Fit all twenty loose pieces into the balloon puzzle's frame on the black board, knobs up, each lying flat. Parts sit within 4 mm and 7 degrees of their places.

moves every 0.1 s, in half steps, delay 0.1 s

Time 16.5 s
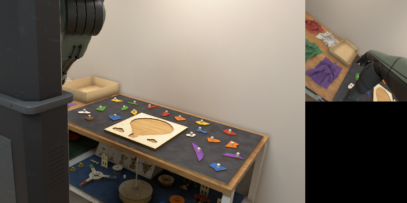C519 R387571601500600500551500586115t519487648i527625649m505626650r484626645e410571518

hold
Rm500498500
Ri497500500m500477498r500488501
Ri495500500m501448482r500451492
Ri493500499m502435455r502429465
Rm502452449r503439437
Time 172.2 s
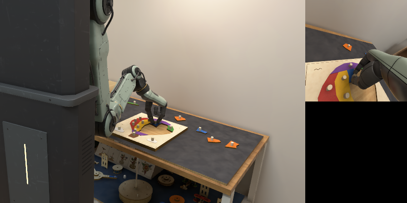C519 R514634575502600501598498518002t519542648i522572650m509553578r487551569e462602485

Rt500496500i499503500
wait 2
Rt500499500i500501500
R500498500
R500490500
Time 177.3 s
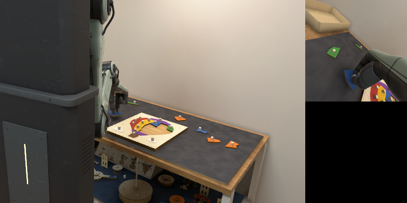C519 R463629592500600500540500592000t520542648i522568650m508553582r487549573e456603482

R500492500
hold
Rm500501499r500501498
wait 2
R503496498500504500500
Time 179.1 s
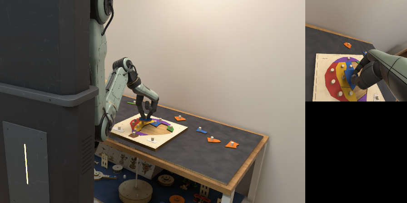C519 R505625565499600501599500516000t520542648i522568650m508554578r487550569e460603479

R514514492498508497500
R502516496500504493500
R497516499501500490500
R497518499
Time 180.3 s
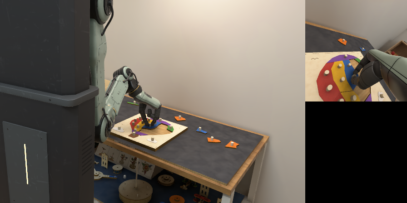C519 R507633565505600501599495510000t519542648i522569650m508554578r487550569e459604476

R500500500
hold
hold
hold
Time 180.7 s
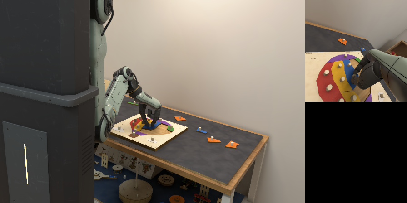C519 R507633565505600501599495510002t519541648i522570650m508554578r487550569e459604476

Rt501503499i500497499
Rt499500500i500499500
Rt500499500i500501500
hold
Rt500499500i500501500
Rt500499500i500501500
Rt500496500i499504500
Rt501495500
Rt501495500i500503500
hold
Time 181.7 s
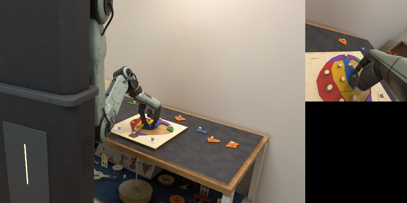C519 R507633565505600501599495510008t520537648i521574650m508554578r487550569e459604476

R500496500t500498500
R500490500
R500480500t500501500i500501500m500499503r500499504
R502470499t500502500i499501500m500499506r500499506
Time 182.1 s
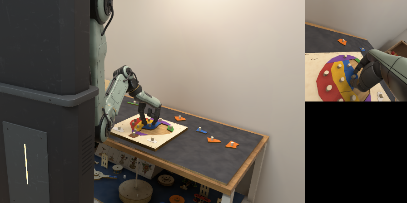C519 R507631565505600501599495510010t520535648i522574650m508553579r487550570e459604477

R507466500498496501500i499501500m500501505r500499507
R517468501498488501500m500501505r500499506
R534476503498476501500m499501504r500499505
R554486505498462501500
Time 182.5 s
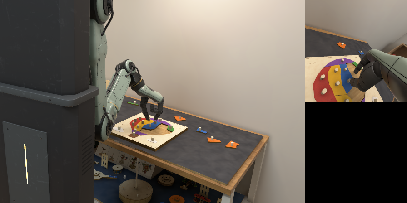C519 R511624565504600500598496520008t520537648i521575650m508554585r487549578e461603479

R569496506498454501500m500500502
R575498504500448500500t500500501m500500502
R578500505500444500500
R580500506500444500500m500499502
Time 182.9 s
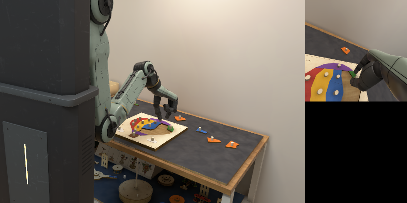C519 R527624567503600500583498556009t520537649i521575650m508554588r487548579e465603478

R583498506500444500500
R580500506501446502500
R580500506501444502500
R583500506500442500500
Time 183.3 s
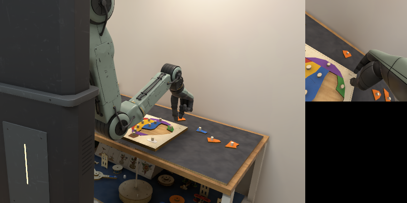C519 R545624568501600500552499585008t520537649i521575650m508553589r487548579e477600484

R583504506500444500500
R580510506501446502500
R573512505501450502500
R558512503501460502500
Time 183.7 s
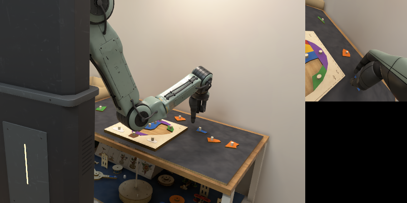C519 R563626570501600500513500599008t520537649i521575650m508553589r487548579e496592491

R539512502501474502500
R520510502500486500500
R507508500
hold
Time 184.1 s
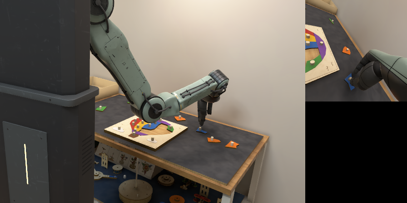C519 R568628571500600500499500600008t520537649i521575650m508553589r487548579e503588494

hold
hold
R500500500
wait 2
R500510500
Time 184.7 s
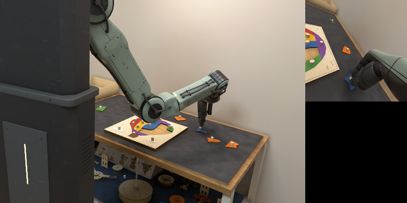C519 R568628571500600500500500600008t520537649i521575650m508553589r487548579e503588494

R500520500
R500526500
R500526500
R500524500
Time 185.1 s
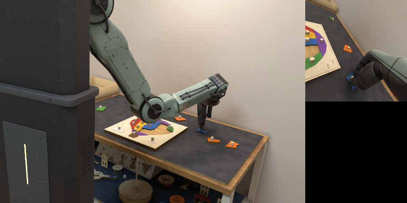C519 R568634571500600500500500600008t520537649i521575650m508553589r487548579e503588493

R500516500
R500508500
hold
hold
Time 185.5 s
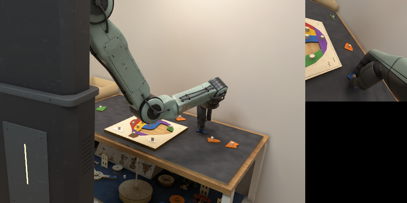C519 R568636571500600500500500600008t520537649i521575650m508553589r487548579e502589493

Rt499503500i500498500
Rt500506500i501495500
Ri501495500
Rt500505499i500496499
Rt500502500i500499500
R500492500t500503499i500497499
